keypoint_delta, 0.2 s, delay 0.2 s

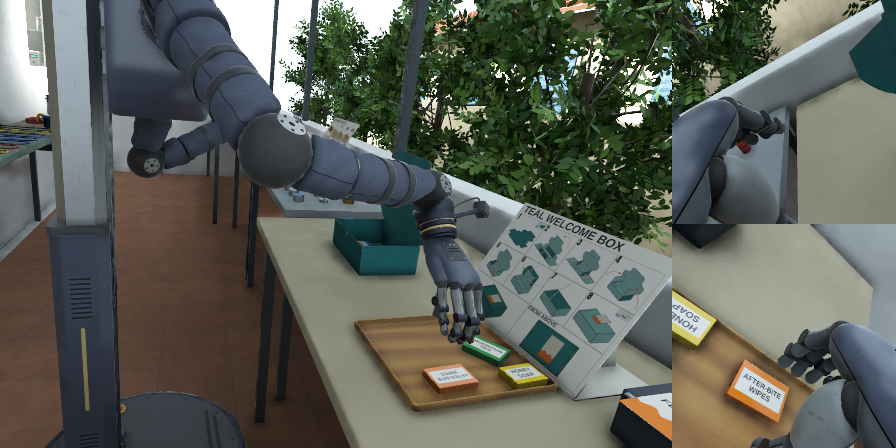R 228 340 660, 0 100 0, 35 0 -94, 66, tips 15 6 125, 21 88 126, 4 88 126, -12 88 122, -27 86 110. L -79 231 1403, 45 89 3, -81 42 -40, 96, tips 15 12 123, 21 -101 126, 4 -106 125, -13 -107 121, -28 -104 102. Base. Camera 1234, 3 28 96, 99 -11 0

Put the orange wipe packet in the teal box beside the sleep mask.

R504550471498500505501500496t500500500i500500500m500500500r500500500l499504499 L500500500t500500500i500496498m500500500r500500500l500500500 B500500500
